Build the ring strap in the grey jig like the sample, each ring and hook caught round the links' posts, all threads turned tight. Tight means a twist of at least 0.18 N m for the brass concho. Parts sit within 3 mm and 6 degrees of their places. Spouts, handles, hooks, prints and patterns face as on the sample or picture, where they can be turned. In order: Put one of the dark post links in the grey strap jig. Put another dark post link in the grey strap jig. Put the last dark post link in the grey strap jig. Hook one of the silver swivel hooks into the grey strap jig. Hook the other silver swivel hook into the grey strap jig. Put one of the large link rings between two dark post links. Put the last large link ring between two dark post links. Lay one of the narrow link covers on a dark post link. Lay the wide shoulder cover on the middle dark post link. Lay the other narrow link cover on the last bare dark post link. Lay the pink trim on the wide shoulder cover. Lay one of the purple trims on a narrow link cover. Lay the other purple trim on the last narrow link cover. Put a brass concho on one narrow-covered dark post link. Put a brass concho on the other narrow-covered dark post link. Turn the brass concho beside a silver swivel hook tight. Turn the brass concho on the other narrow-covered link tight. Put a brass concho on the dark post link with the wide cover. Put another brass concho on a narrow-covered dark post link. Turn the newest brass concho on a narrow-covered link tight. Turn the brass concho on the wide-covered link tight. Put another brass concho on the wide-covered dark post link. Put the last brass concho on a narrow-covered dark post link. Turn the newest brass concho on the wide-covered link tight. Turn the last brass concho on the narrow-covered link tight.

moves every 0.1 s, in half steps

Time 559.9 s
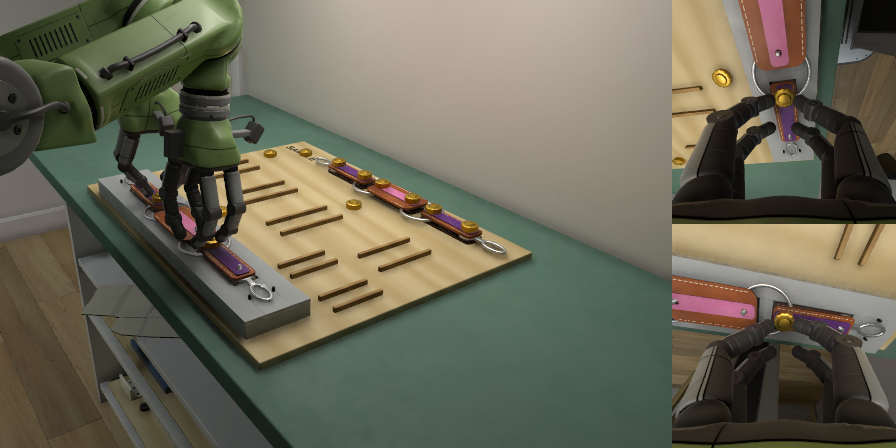C526 R458592433492599491574500432019t518482646i518518646m482517647r482483647e425535372 L434592474494599511411500454018t519517646i518482647m482483646r482517647e363549459

R508504494502408499500 L490506492500408500500
R507504495502434499500t500502500i500498500m500497500r500503500 L493504493500434500500t500498500i500503500m500502500r500497500
R503502498500466500500t500505500i500496500m500495500r500505500 L497502495500466500500t500496500i500505500m500504500r500495500
Ri500501500m500495500r500505500 Lt500501500i500501500m500504500r500495500
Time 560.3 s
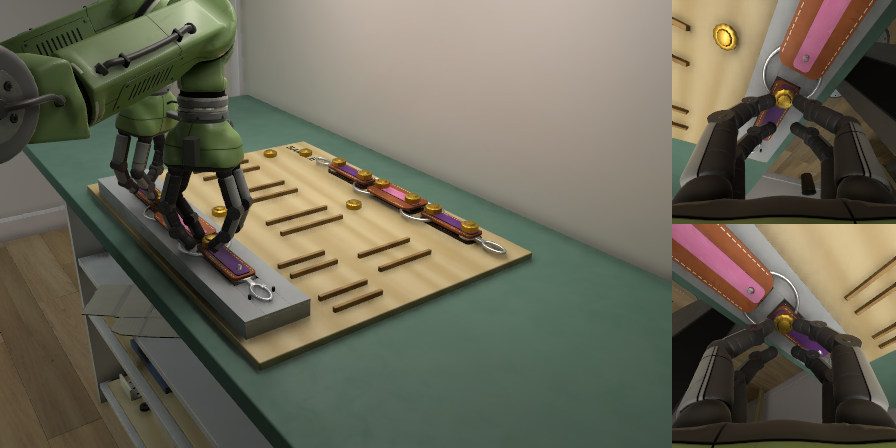C526 R460593432498599488599500486017t518484647i518517646m482515647r482485647e425533372 L432593473489599506453500412016t519516647i518483647m482484646r482515647e365550459

Rt500499500m500494500r500505500 Lt500501500i500499500m500505500r500495500
Rm500494500r500505500 Lm500505500r500495500
Rm500494500r500505500 Lm500505500r500495500
Rm500494500r500505500 Lm500505500r500494500
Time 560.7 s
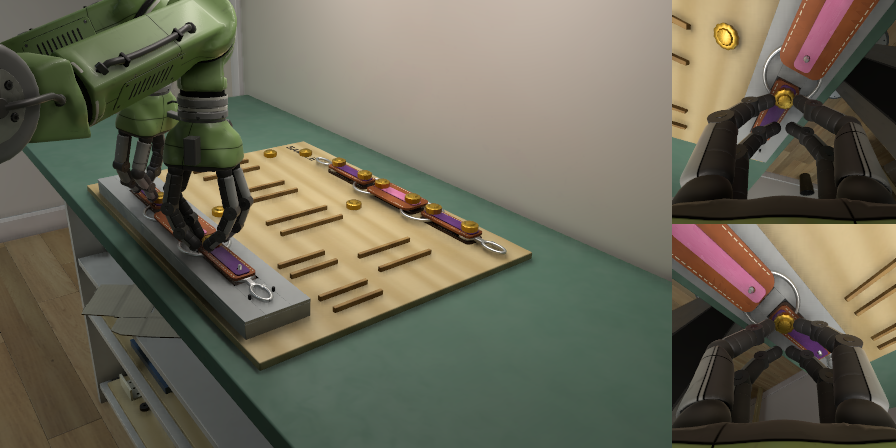C526 R460593432498599488599500487019t518483647i518518646m482509647r482490647e425533372 L432593473489599506453500412018t519517647i518483647m482489647r482510647e365550459

R499500498500504500500t500501499m500498499r500501499 L499500498500506500500m500505500r500495500
R497500499500524500500t500507498i500492498m500492496r500508496 L501500502500524500500m500505500
R494500502500550500500 L503500505500548500500t500494498i500510497m500508496r500491496
R491500504500582500500 L506500508500582500500
